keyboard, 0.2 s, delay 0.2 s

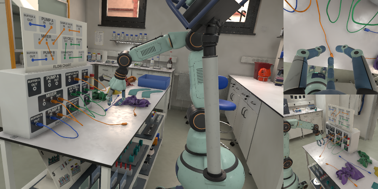R -136 311 971, -23 96 16, 49 -3 87, 32, tips 0 -24 146, 21 12 147, -21 12 146. Base. Camera 455, 2 25 97, 100 -8 0

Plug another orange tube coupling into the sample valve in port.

> d18 f19 w6 i4 e6 l9 x1
